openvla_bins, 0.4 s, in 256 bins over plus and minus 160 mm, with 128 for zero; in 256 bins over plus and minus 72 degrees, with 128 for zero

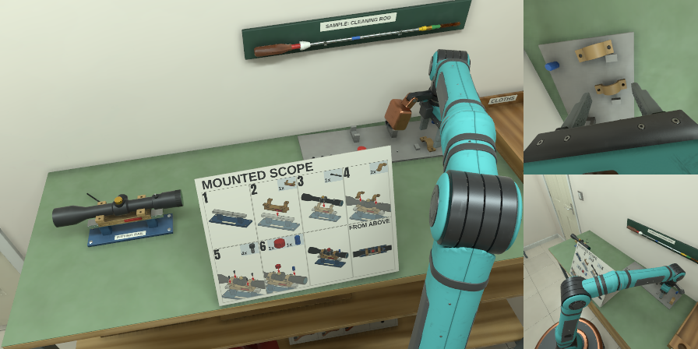R 488 -116 1264, 7 69 72, 22 69 -69, 72. Base. Camera 1757, -7 -69 -72

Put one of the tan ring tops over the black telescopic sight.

129 137 137 128 128 128 166 128 128 128
